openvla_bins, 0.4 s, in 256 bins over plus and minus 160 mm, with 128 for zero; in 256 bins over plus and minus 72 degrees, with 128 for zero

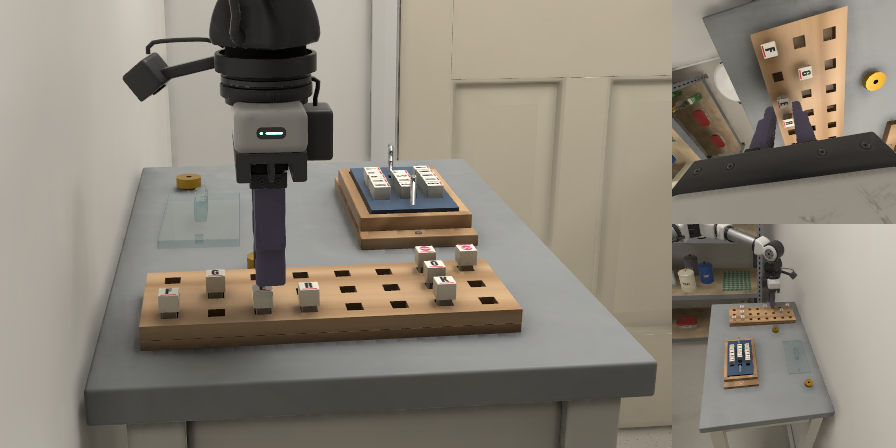R -48 27 752, 0 95 30, -12 -30 95, 24. Base. Camera 1168, 0 -95 -30

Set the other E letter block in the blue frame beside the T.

127 133 130 128 128 128 56 128 128 128
